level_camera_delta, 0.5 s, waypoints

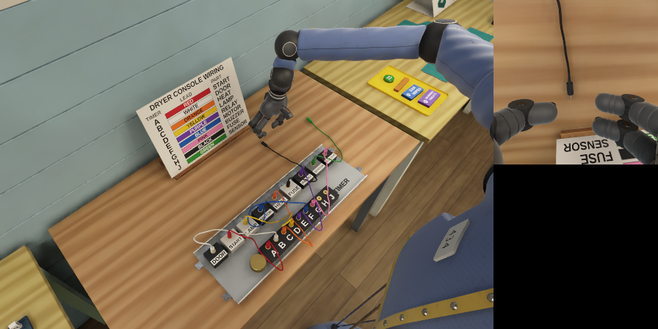R 64 923 861, -15 99 3, -79 -10 -60, 40, tips 0 -32 158, 15 30 160, -15 30 160. Base. Camera 1031, -1 80 60, 100 2 0

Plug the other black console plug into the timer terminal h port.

R500581503503487490499t500500500i500500500m500500500 B500500500
